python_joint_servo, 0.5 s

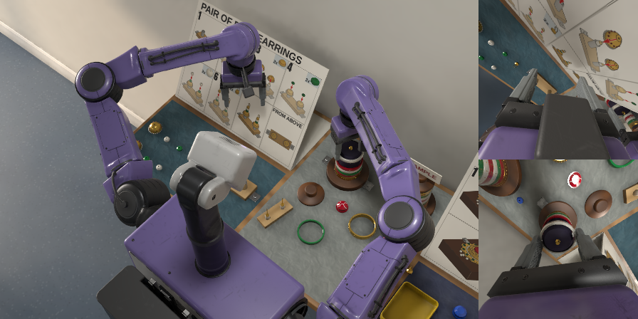R joints 111 3 74 64 -32 -104 28, 546 37 112, 0 0 -100, -89 46 0, 67. L joints 134 65 62 107 -29 -119 122, 461 310 167, 0 0 -100, 68 -73 0, 80. Torso joints 668. Base. Camera -253 -454 1445, 37 42 -83, 68 -73 -7
right.servo_j([1.936, 0.047, 1.288, 1.121, -0.554, -1.823, 0.483])
right.gripper.move(0.067)
left.servo_j([2.343, 1.126, 1.075, 1.868, -0.506, -2.082, 2.135])
left.gripper.move(0.080)
torso.move(0.668)
base.move(0.000, 0.000, 0.000)

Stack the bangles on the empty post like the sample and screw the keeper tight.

right.servo_j([1.889, 0.057, 1.280, 1.146, -0.619, -1.770, 0.474])
right.gripper.move(0.080)
